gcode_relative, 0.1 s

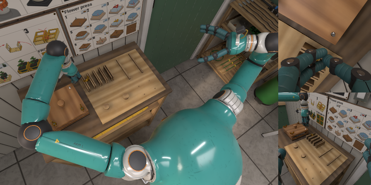R 317 -218 390, 66 67 -34, 74 -65 15, 126, tips 0 -75 146, 12 74 147, -12 74 147. L 578 269 132, 6 -3 -100, 85 52 4, 0, tips 0 5 145, 12 -4 146, -12 -4 146. Base. Camera 83 292 892, 32 -31 -89, -54 -84 10

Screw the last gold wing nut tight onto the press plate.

T2 G91 G1 X1.5 Y-7.9 Z-1.1 A-0.3 B1.4 C-1.3 S0.0
T2 M100 (thumb) 0.0 4.1 0.3
T2 M100 (index) 0.0 -4.8 0.3
T2 M100 (middle) 0.0 -4.7 0.2
